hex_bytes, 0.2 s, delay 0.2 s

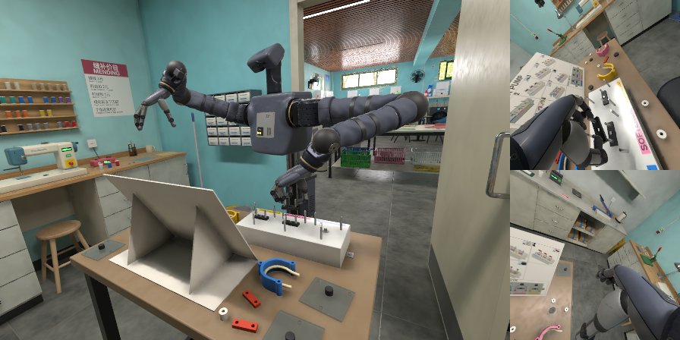R -368 30 888, 0 100 0, -87 0 -50, 96, tips 15 -12 123, 21 106 124, 4 106 125, -13 107 122, -28 104 102. L 88 288 670, 0 100 0, 96 0 -27, 22, tips 17 -21 107, 17 -71 107, 6 -45 64, -10 -42 58, -22 -41 52. Base. Camera 415, -2 25 97, 100 7 0

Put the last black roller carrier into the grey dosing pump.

8008008008008008000008008008008008008008008008008008008008008008007DE9C78297F88048FBEDF800800800800800800800800800800800800800800800800800800
